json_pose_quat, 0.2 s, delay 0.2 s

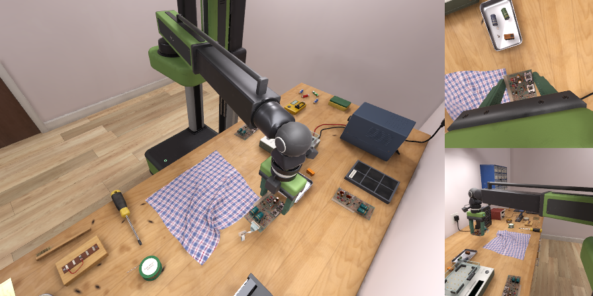R 293 806 93, -7 0 -100, 6 100 0, 70. Camera 654 931 646, -51 -49 -70, -71 70 3
{"arm": {"position": [0.293, 0.806, 0.093], "rotation": [0.035, -0.032, -0.999, -0.001], "gripper": 0.070}}

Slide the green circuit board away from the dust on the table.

{"arm": {"position": [0.315, 0.728, 0.094], "rotation": [0.036, -0.045, -0.998, -0.001], "gripper": 0.060}}
